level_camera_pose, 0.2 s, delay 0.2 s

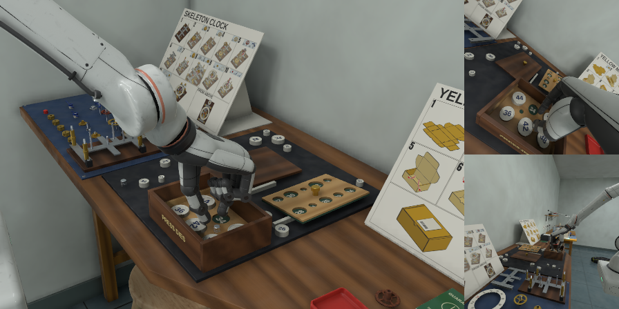R -29 494 749, 1 100 3, 79 -3 61, 5, tips 22 48 177, 22 87 179, 9 62 100, -14 58 89, -30 57 80. Base. Camera 555, 0 45 89, 100 -1 0
R493623437501600503579497561005t500500500i500500500m500500500r500500500l500500500 B500500500

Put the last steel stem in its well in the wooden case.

R485620451504599514566487574005t500499500i500499500m499500505r500500505l501499504
